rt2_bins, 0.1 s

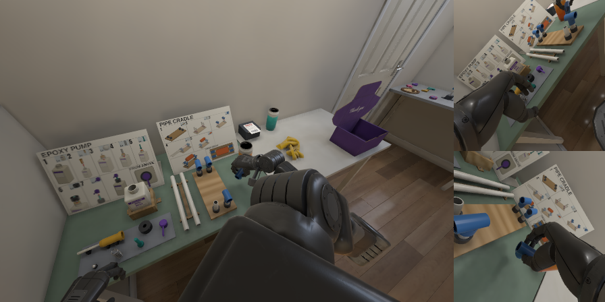R 228 -527 115, 14 -19 -97, 99 -6 15, 21, tips 15 30 124, 24 66 125, 6 66 125, -10 41 57, -22 41 51. L 327 25 139, 9 -15 -98, -49 85 -17, 35, tips 15 -22 124, 24 -72 126, 6 -72 125, -10 -40 66, -21 -39 59. Base. Head -59 42. Camera 31 -73 705, 38 -63 -67, -86 -51 0

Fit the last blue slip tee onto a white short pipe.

0 129 137 134 122 126 141 239 128 128 128 128 128 128 128 128 128 128 129 127 128 128 128 128 128 128 128 128 128 163 128 128 128 128 128 128 128 128 128 128 128 128 128 128 128 128 128 128 128 128
